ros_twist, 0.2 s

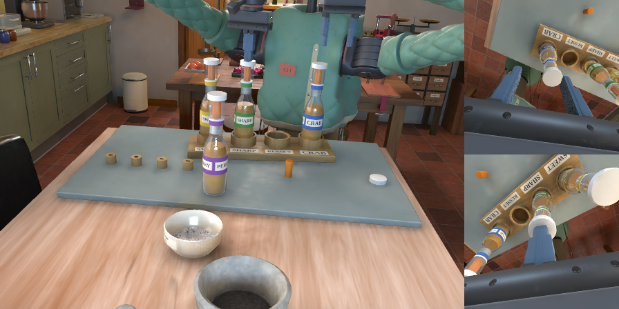R 587 -44 1218, 0 0 -100, 0 -100 0, 0. L 517 178 1271, 0 0 -100, 50 -87 0, 60. Base. Camera 1735 361 1449, -86 -33 -40, -38 93 4

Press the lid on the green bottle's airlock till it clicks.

right_twist: {linear: {x: -0.006, y: -0.028, z: 0.115}, angular: {x: -0.02, y: 0.08, z: 0.00}}
right_gripper: {position: 0.000}
left_twist: {linear: {x: 0.014, y: 0.001, z: -0.007}, angular: {x: 0.00, y: 0.01, z: 0.00}}
left_gripper: {position: 0.060}
cmd_vel: {linear: {x: 0.000, y: 0.000}, angular: {z: 0.00}}
